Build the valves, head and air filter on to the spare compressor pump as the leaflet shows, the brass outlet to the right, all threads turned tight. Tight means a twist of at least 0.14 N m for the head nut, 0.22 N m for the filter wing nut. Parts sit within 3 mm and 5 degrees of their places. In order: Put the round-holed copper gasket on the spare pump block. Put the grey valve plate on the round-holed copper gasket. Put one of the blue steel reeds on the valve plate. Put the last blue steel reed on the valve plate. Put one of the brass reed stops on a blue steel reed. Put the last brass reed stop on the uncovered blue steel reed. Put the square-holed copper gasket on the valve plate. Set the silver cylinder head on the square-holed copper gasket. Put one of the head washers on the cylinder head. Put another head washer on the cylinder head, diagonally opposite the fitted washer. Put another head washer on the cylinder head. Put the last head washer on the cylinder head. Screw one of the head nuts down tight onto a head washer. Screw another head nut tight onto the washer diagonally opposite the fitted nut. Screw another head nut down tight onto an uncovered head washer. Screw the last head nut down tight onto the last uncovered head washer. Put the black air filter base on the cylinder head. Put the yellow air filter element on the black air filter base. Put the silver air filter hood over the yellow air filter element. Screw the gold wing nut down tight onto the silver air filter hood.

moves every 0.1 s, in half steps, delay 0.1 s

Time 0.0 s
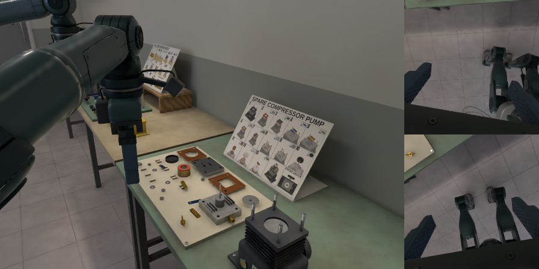C524 R465565367501600500524500403110e455523293 L410551450500600501524501403110e337513445

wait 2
B502503502
B504507503
B505510505
B507513507
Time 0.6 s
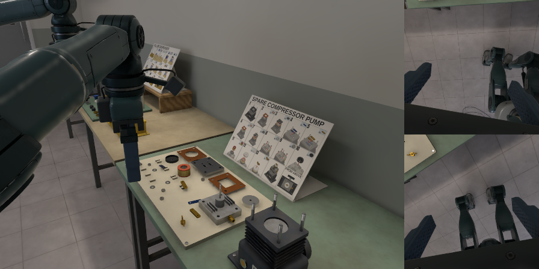C524 R465565370501600500525500403110e455523295 L410551452500600501525501403110e337513447

B509516509
B511519510
B512522511
B513525513
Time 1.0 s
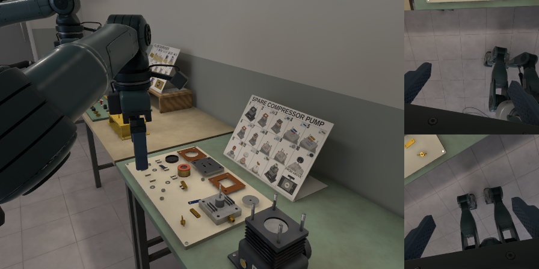C524 R466565378501600500527500404110e458523304 L409551460500600501527501404110e336513453

B514528514
B515530515
B517532517
B518534518
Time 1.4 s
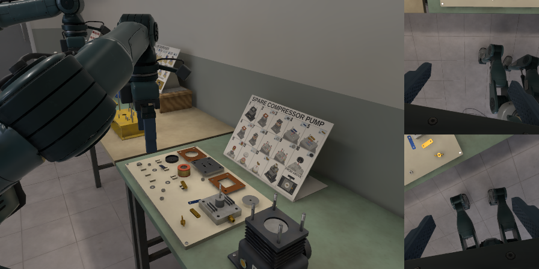C524 R468565397501600500531500405110e462523320 L406551476500600501531501405110e334513464

B519536519
B520538519
B521539520
B521540521
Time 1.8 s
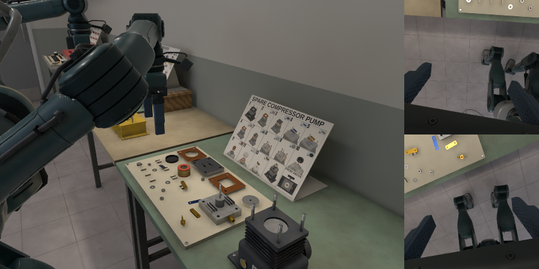C524 R468565419501600501536500407110e467523341 L403551495500600501536501407110e331513478

B521541521
B521541521
B522542522
B522542522
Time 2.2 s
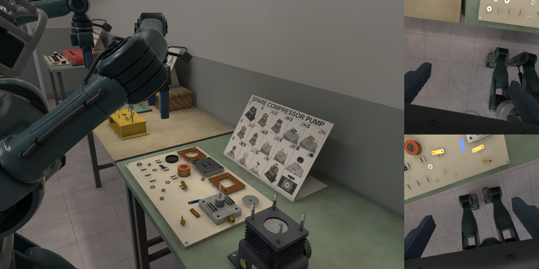C524 R467565444501600500542500409110e471523366 L397551515500600501542501409110e327513495

B522542522
B521541521
B521540521
B520539520
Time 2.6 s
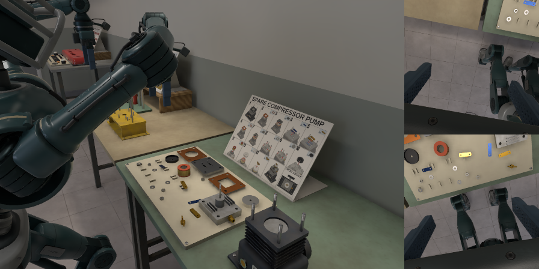C524 R465565467501600500547500412110e473523392 L391551534500600501547501412110e322513511

B520538519
B519536518
B518534518
B517532517
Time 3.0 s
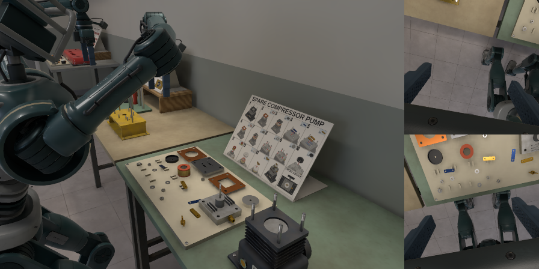C524 R462565489501600501552500415110e474523415 L384551552500600501552501415110e316513526

B516531516
B515528515
B514525513
B512522512
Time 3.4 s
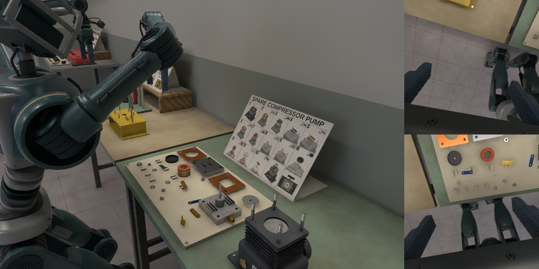C524 R457565510501600500556500417110e473523434 L377551569500600501556501417110e310513537

B510520510
B509517509
B508514507
B506510505
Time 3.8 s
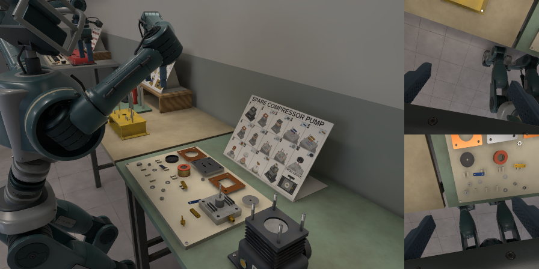C524 R454565521501600501559500419110e473523447 L372551578500600501559501419110e307513545

B504507504
B502504502
hold
hold
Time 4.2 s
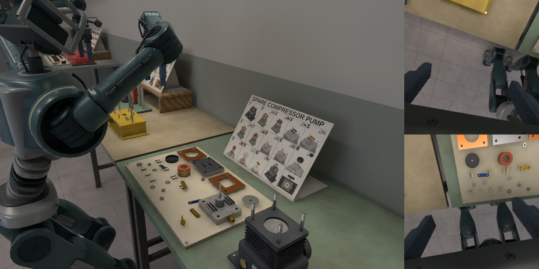C524 R454565525501600501559500420110e472523452 L371551581499600501559501420110e305513548

hold
R500496500 L500496500
R500486500e500486500 L500486500e500486500
R500470500e500468500 L500470500e500468500
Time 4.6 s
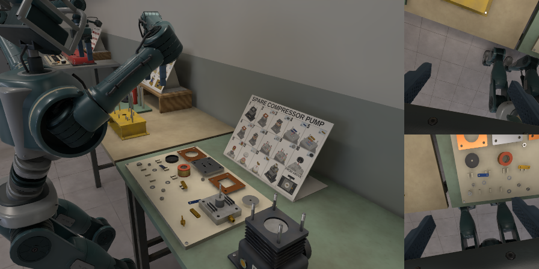C524 R454564525501600501559500419110e472523452 L371551580499600501559501420110e305513548

R500454500e500456500 L500454500e500456500
R500444500e497452501 L500444500e503452499
R500446500e497454501 L500446500e503454499
R500454500e499456502 L500456500e501456498
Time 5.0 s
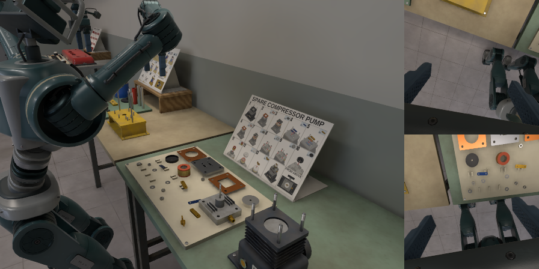C524 R454554525501600501559500420110e472515452 L371541580499600501559501420110e306505548

R500460500e500458500 L500460500e500458500
R500460500e500458500 L500458500e500458500
R500462500e500458500 L500460500e499460502
R500460500e500460500 L500460500e499460502
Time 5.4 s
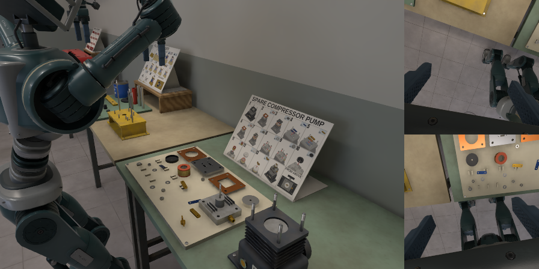C524 R454545525501600501559500420110e472506452 L371532580499600501559501420110e306496548

R500466500e503460499 L500466500e497460501
R500478500e504470500 L500478500e497468501
hold
hold
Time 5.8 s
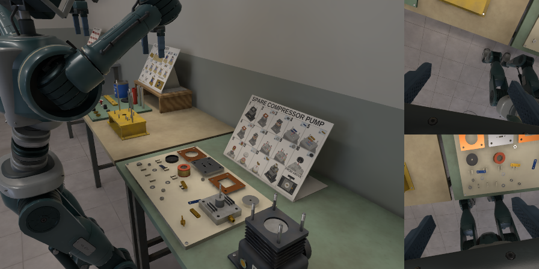C524 R454540524501600501559500420110e472498452 L371526580499600501559501420110e305488548

hold
hold
hold
R511514497501510494500
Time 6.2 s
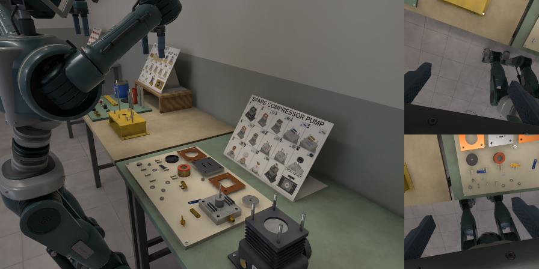C524 R454540524501600501559500419110e473498452 L371526580499600501559501420110e305488548

R522528493501520485500
R530536491502526479500 L500500500
R530538491503528477500
R530540491505528478500
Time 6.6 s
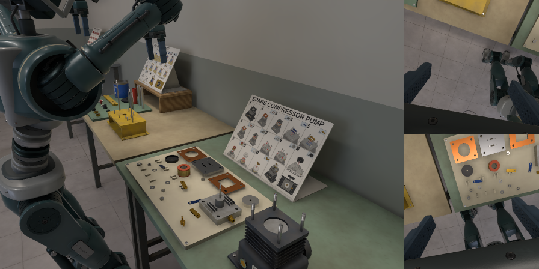C524 R458545523512599501547496412110e473497450 L371526580499600501559501420110e305488548

R532540492507528479500
R532538492507528479500
R532538490507528479500
R532538490509528478500e493490496
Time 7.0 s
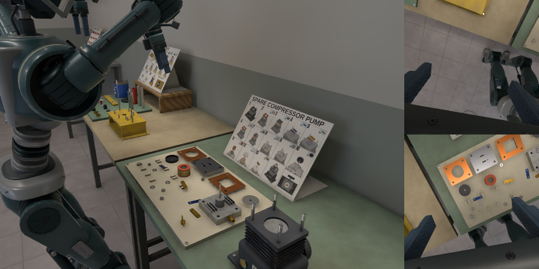C524 R465554522527596502527494404110e473496449 L371526580499600501559501420110e305488548

R530538491511528479500
R525532491510524481500
R522526493508518484500
R514516496505510491500
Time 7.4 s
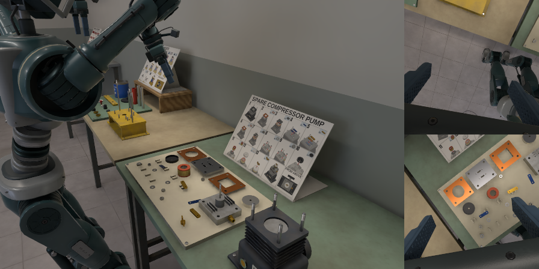C524 R470560520540592502510498401110e472495448 L371526580499600501559501420110e305488548

hold
hold
hold
R504502505503506504495
R509510509506514506500
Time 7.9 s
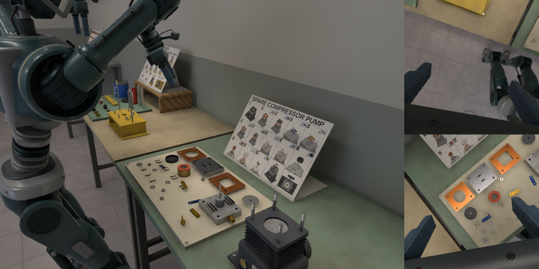C524 R472562520543590503506500400110e472495448 L371526580499600501559501420110e305488548

R514536512509522509500
R517562516510528512500
R518578517510530515500
R518580517510532515500
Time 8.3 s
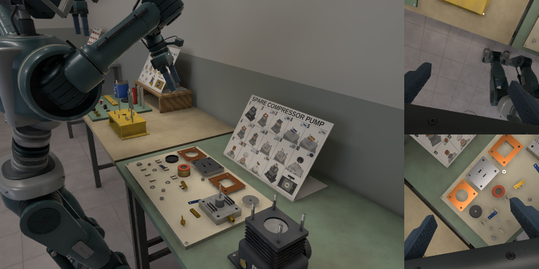C524 R474569522538593502491506401105e474499451 L371526580499600501559501420110e305488548

R518580517511532513500
R518580517511532513500e515544519
R518580517510532515500
R518578517509532514500
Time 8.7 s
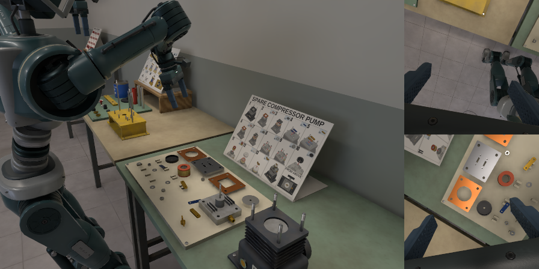C524 R478586526528596501468511406105e478509455 L371526580499600501559501420110e305488548

R518580517507532513500
R520580517506532514500
R520580517506532514500
R518578517506534514500
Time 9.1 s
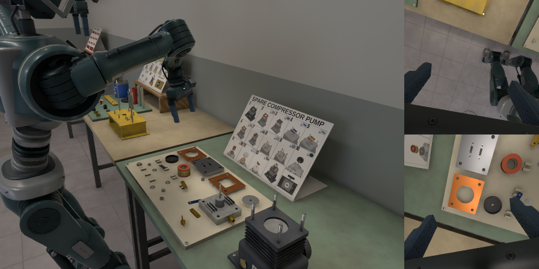C524 R482602529518598500446511417105e481521459 L371526580499600501559501420110e305488548

R517578516504534514500
R518578517502532513500
R518578517502532513500
R518574517502530513500
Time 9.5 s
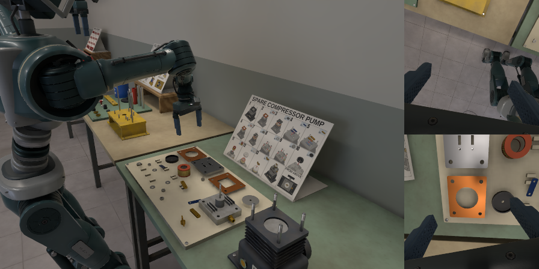C524 R486617532509600500428507431105e481535463 L371526580499600501559501420110e305488548

R515558515502524508500
R509540509502518505500
R504520505501510503500
hold
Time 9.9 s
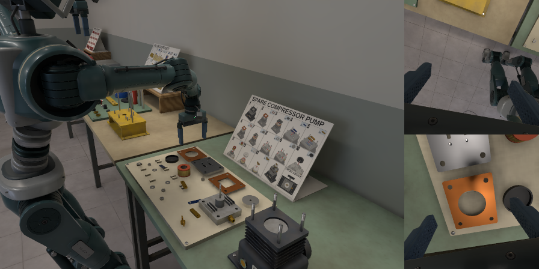C524 R489631535501600500416501446105e479546467 L371526580499600501559501420110e305488548

hold
hold
R501518503
R501538503
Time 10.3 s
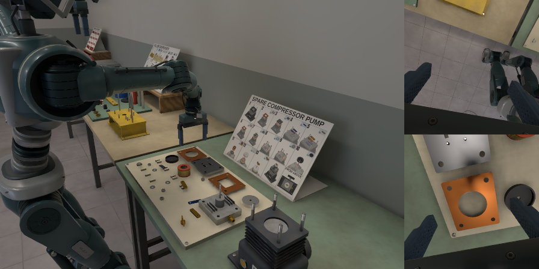C524 R489632536500600500414500449105e479547467 L371526580499600501559501420110e305488548

R499554502501500498500
R501556503
R499552502
R502542501
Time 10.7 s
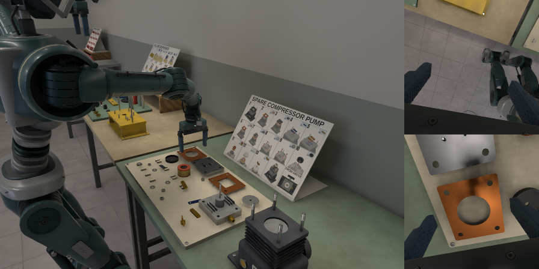C524 R489642536501600501414501449105e476554469 L371526580499600501559501420110e305488548

R500530500
R500520500
hold
R500504500
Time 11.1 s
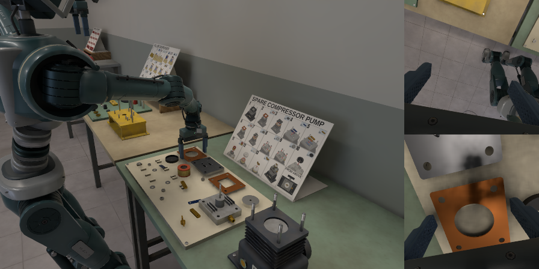C524 R489649536501600501414501449105e474559471 L371526580499600501559501420110e305488548

hold
hold
R500498500500500500497
hold
R500500500500500500497
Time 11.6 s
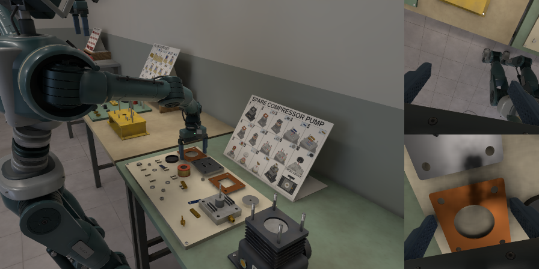C524 R489649536501600501414501449105e474560471 L371526580499600501559501420110e305488548

hold
R500500500500500500497
hold
R500500500500500500497
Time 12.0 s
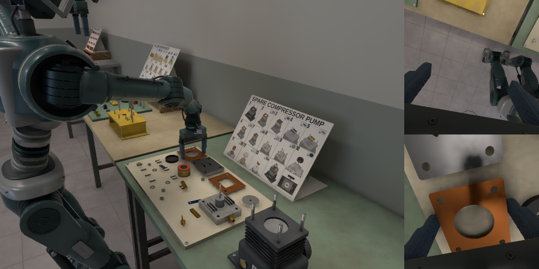C524 R489649536501600501414501449096e474560471 L371526580499600501559501420110e305488548

hold
R500496500
R501480498
R505460491e521458486
R513450462
